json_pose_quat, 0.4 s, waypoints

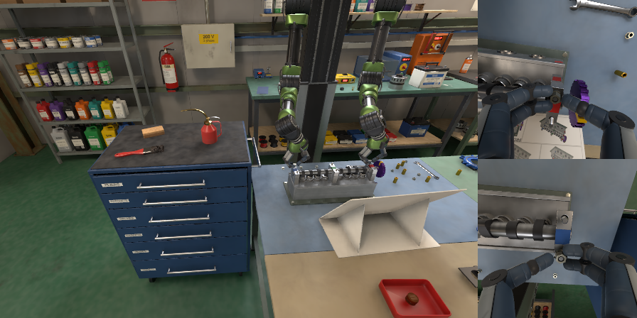R 487 -264 156, 2 0 -100, 17 -99 0, 12, tips 0 -14 129, 12 16 130, -12 15 131. L 488 106 156, 1 -1 -100, -5 100 -1, 11, tips 0 14 129, 12 -15 130, -12 -13 130. Base. Camera 1370 -577 802, -83 4 -56, 6 100 -2
{"right": {"position": [0.487, -0.264, 0.156], "rotation": [0.001, 0.997, 0.083, 0.008], "gripper": 0.012, "thumb": [0.000, -0.014, 0.129], "index": [0.012, 0.016, 0.130], "middle": [-0.012, 0.015, 0.131]}, "left": {"position": [0.488, 0.106, 0.156], "rotation": [0.004, -0.024, 1.000, -0.005], "gripper": 0.011, "thumb": [0.000, 0.014, 0.129], "index": [0.012, -0.015, 0.130], "middle": [-0.012, -0.013, 0.130]}, "base": [0.000, 0.000, 0.000]}

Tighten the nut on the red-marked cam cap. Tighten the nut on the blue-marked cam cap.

{"right": {"position": [0.485, -0.265, 0.154], "rotation": [0.000, 0.945, 0.328, 0.001], "gripper": 0.005, "thumb": [0.000, -0.008, 0.130], "index": [0.012, 0.017, 0.130], "middle": [-0.012, 0.013, 0.131]}, "left": {"position": [0.486, 0.106, 0.154], "rotation": [-0.003, -0.276, 0.961, -0.001], "gripper": 0.007, "thumb": [0.000, 0.012, 0.129], "index": [0.012, -0.011, 0.130], "middle": [-0.012, -0.012, 0.130]}}
